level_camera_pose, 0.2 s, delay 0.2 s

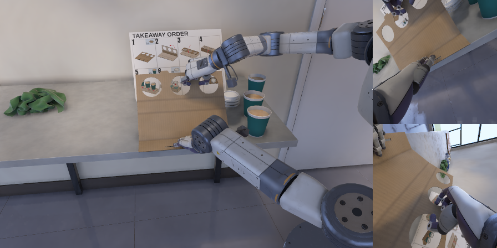R 29 379 893, -11 77 63, -99 -3 -13, 17, tips 17 24 107, 18 67 109, 6 45 63, -10 43 56, -22 42 51. L 37 535 628, -3 100 4, 30 5 -95, 30, tips 56 -104 75, 27 -144 97, 5 -153 102, -17 -145 98, -39 -120 89. Base. Camera 1279, 0 52 85, 100 0 0
R507595473489577563401497487017t500500500i500500500m500500500r500500500l500500500 L509634407497600504530505405030t500500500i500500500m500500500r500500500l500500500 B500500500

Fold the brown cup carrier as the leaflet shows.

R508590468491577563401498488001t501503499i501494498 L510636406500600500530500405015t499500500m500517515l499498497
